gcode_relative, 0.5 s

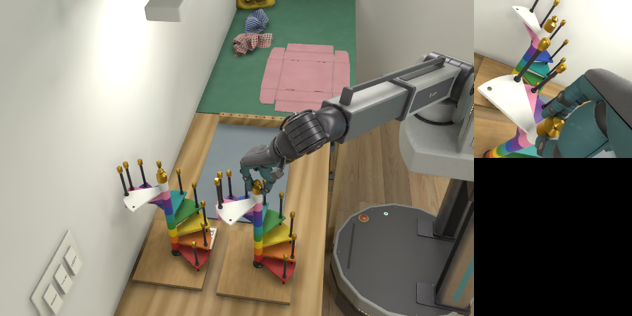R 497 602 1148, 0 1 -100, 95 -32 -1, 22, tips 16 27 122, 24 63 123, 7 65 123, -8 28 65, -17 31 56. Base. Camera 290 1380 1966, 23 -71 -67, -96 -27 -4

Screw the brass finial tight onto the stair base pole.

G91 G1 X-2.0 Y0.6 Z-0.6 A0.2 B-0.1 C61.2 S30.3
M100 (thumb) -0.8 -2.6 0.1
M100 (index) 0.1 7.8 0.4
M100 (middle) -0.1 5.9 -0.4
M100 (ring) -0.9 1.8 8.1
M100 (little) -0.3 -0.2 7.7
